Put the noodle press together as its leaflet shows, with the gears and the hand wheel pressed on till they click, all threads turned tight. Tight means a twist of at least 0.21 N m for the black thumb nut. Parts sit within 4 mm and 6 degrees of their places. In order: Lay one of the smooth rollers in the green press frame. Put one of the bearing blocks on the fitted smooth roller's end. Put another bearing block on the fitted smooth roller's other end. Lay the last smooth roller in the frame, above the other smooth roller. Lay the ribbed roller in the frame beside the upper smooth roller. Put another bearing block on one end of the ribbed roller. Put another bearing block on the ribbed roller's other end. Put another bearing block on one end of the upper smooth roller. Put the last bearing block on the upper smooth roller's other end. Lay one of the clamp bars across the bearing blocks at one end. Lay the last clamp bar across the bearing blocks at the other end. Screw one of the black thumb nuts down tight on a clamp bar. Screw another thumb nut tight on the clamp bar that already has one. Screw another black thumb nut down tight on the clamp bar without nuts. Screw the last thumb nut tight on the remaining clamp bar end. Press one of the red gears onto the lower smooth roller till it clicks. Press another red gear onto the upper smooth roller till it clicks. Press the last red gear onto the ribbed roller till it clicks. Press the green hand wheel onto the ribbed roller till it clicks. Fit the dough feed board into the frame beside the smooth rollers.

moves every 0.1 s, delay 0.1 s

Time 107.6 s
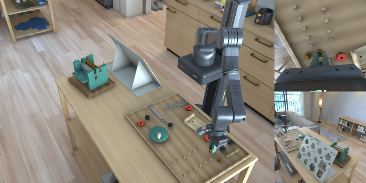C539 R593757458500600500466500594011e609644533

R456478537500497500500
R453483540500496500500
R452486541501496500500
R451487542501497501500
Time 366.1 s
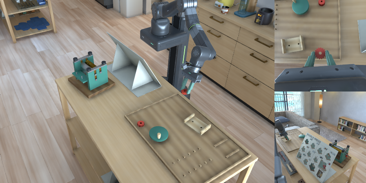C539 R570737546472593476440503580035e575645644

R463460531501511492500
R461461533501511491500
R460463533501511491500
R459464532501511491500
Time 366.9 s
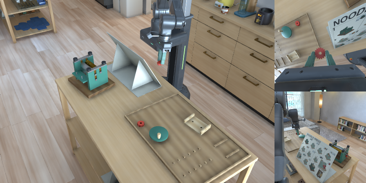C539 R533703574493598482473516595035e550610667

R451475531498509492500
R451478531498509492500
R449481531497510491500
R448483530496509492500
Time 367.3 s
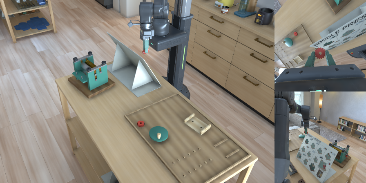C539 R511693587503598479489522597035e539601679

R446486530496508492500
R446488529496508492500
R445492528495508492500
R444494527495507493500
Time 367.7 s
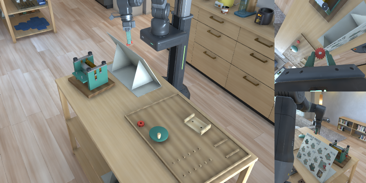C539 R488688599512595471504528596035e528597689

R443497527495507493500
R443500526495506493500
R443503525494506494500
R443506525494506494500
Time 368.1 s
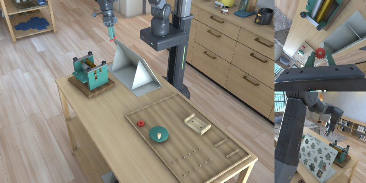C539 R462687610519591462517535592035e515598692

R444508524494505495500
R444510522494504495500
R444512521494504495500
R443515520494504495500
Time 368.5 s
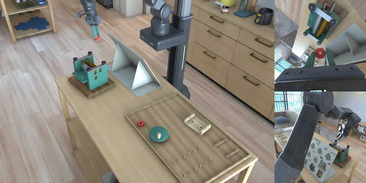C539 R437691620524585453527541587035e499605694

R444517519493504496500
R446519519492504496500
R449522518491503495500
R452526516489503494500
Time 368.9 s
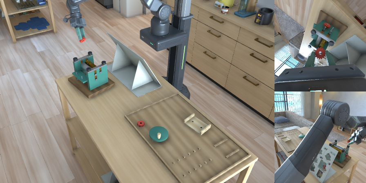C539 R413699628527577443535548581035e480617695

R458532513487503494500
R466536510485503493500
R479541505482502492500
R491544501480501491500
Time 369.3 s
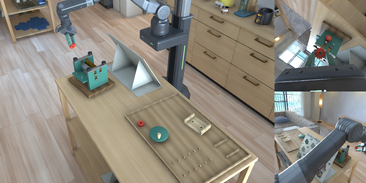C539 R395714633532561427543559568035e461636699

R502544494479500491500
R510540488481500493500
R516527483487501495500
R518513482493501497500
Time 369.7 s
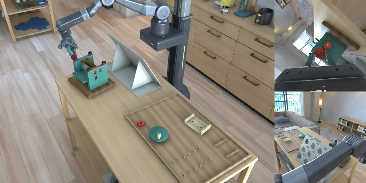C539 R396733629537534414552570550035e450656701

R515504485
R510501490
R505499495
R502499499500499500500
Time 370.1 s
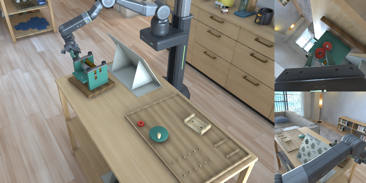C539 R402735623537530412553571547035e450658698

hold
hold
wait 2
R502499500
R503499500
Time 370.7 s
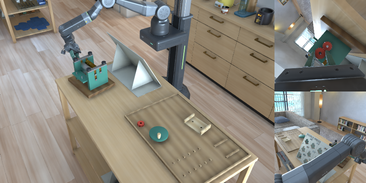C539 R402735623538530412553571547035e450658698

hold
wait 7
R502499499
R504499498
R506499498
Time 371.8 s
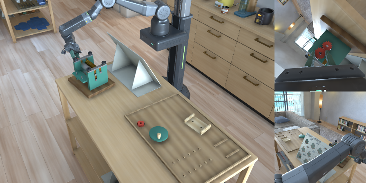C539 R402735623538530412553571547035e450658698

R506499498
R506499497
R505499496
R505499495
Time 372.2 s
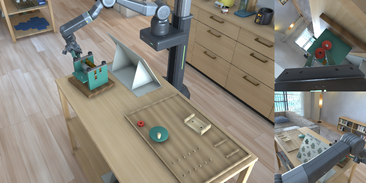C539 R404735622538530412553571547035e451656697

R505499495
R506499495
R506499495
R505499495
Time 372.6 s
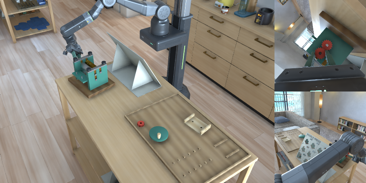C539 R406735620538530412553571547035e452656696

R505499495500500500500
R506498495
R507498495
R507498495
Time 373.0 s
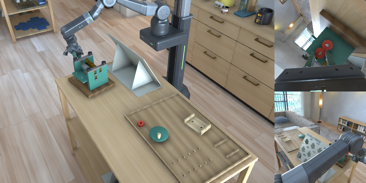C539 R407735619538530413552571547035e452655695

hold
hold
R507498494
R508498493
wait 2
R509498492
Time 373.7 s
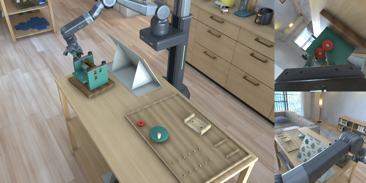C539 R407735619539530413551572548035e452655695

R510498492
R510498491
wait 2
R508498494
R506498496
R505498497
R503498499
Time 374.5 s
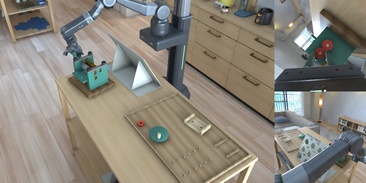C539 R407735619539530413551572548035e453655695

R502498500
R501498502
hold
hold
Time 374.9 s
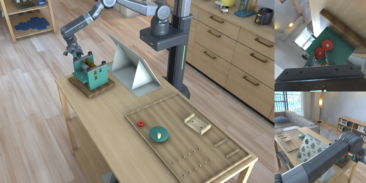C539 R407735619539530413551572547035e452656695

hold
R496498507
R491498513
R490498514
R493499509
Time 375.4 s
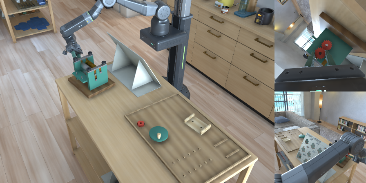C539 R404735622538530413553571547035e451656697

R496500505
hold
hold
hold
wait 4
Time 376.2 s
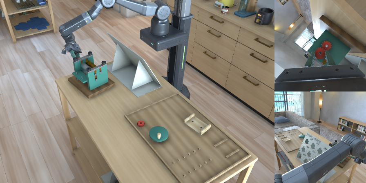C539 R403735624538530413553571547035e450657698

hold
R502498500
R504498498
R505498497
R505499496
R505499496
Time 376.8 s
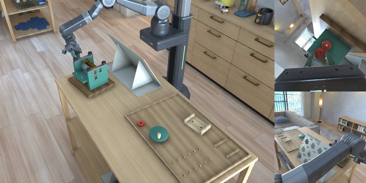C539 R404735623538530413553571547035e451657698

R505499496
R505499496
R506499494500499500500
R507499494
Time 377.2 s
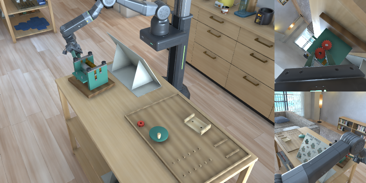C539 R405735622538530412553571547035e451656697

R507498494
R506498495
R506498495
R507498494
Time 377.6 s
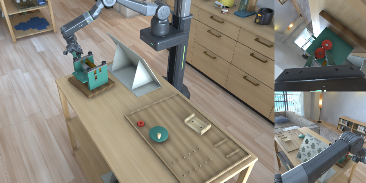C539 R406735620538531413552571548035e452655696

R508498493
hold
R507497494
hold
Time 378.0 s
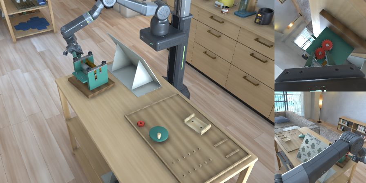C539 R407735619539530413551571548035e452655695

hold
R508498494
R509498493
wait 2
R509497492
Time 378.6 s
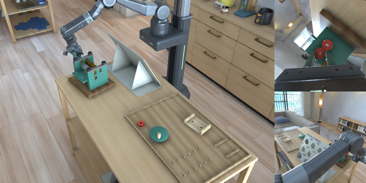C539 R407735619539531413551572548035e453655695

R510497491
hold
hold
R508498494
R507498496
